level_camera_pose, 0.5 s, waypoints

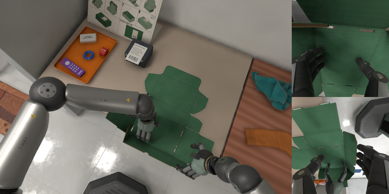R 195 837 52, -29 93 20, -49 3 -87, 86, tips 0 -53 145, 23 51 147, 0 50 147, -23 51 147. L 36 921 194, 11 99 -9, 43 3 90, 85, tips 0 51 144, 23 -52 146, 0 -51 147, -23 -51 146. Base. Camera 942, 2 93 36, 100 -2 0
R549709263471593520451503413086t500500500i500500500m500500500r500500500 L509730299511599491543503590085t500500500i500500500m500500500r500500500 B500500500

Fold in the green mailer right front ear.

R556722253469590532443509418086 L509734298511599489543505590090t500505502i500502502
